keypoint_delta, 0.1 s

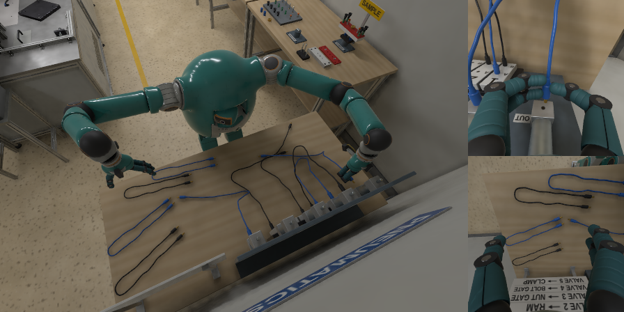R -356 719 289, 0 100 0, 92 0 40, 126, tips 0 -75 146, 12 74 147, -12 74 147. L 475 784 326, 6 99 -12, 89 0 46, 5, tips 0 13 130, 12 -7 131, -12 -11 131. Base. Camera 974, 2 88 47, 100 -2 0

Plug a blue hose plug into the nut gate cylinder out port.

R500500500 L503503494495499496505499501t500486490i500510494m500512493 B500500500
